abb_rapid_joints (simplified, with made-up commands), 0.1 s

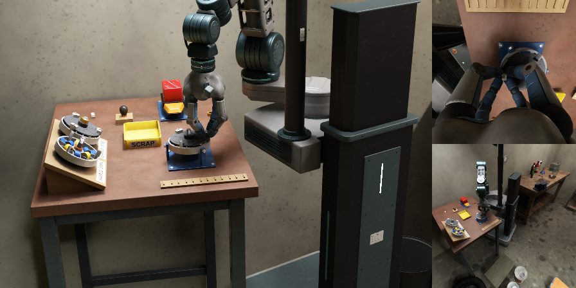R joints -41 -80 6 115 0 59 98, 13 386 82, 0 -1 -100, 91 41 0, 15, tips 0 -16 157, 17 0 157, 0 18 157, -16 0 157. Torso joints 544. Base. Camera -1363 1110 714, 81 -44 -40, -49 -87 -3
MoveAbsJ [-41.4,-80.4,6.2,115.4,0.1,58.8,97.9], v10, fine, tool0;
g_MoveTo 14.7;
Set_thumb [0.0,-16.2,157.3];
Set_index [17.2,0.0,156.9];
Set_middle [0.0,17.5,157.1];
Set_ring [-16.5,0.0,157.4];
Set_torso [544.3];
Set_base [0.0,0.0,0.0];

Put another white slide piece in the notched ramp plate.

g_MoveTo 0.0;
Set_thumb [0.0,-15.7,156.8];
Set_index [15.2,0.0,156.4];
Set_middle [0.0,15.5,156.6];
Set_ring [-14.4,0.0,156.9];
